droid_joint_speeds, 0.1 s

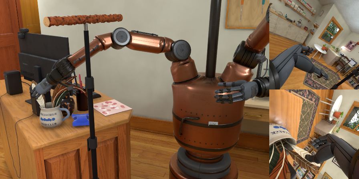R joints 48 55 5 51 -83 34 4, 447 -755 189, -45 -68 -58, 89 -35 -29, 37, tips 13 15 104, 18 64 105, 3 65 105, -10 65 102. L joints 4 40 -14 100 -79 -63 119, 576 96 351, 1 -99 -11, -100 -1 2, 81, tips 13 10 103, 18 -89 104, 3 -89 105, -11 -90 102. Torso joints 173. Camera 1413 154 598, -88 -37 -30, -38 92 -1

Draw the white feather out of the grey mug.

[0.03, 0.01, -0.13, 0.11, -0.16, -0.14, 0.25, 0.53, 0.000, 0.000, 0.000, 0.000, 0.000, 0.000, 0.000, 0.000, 0.000, 0.000, 0.000, 0.000, 0.00, 0.00, 0.00, 0.01, 0.00, 0.00, 0.00, 0.00, 0.000, 0.000, 0.000, 0.000, 0.000, 0.000, 0.000, 0.000, 0.000, 0.000, 0.000, 0.000, 0.000]
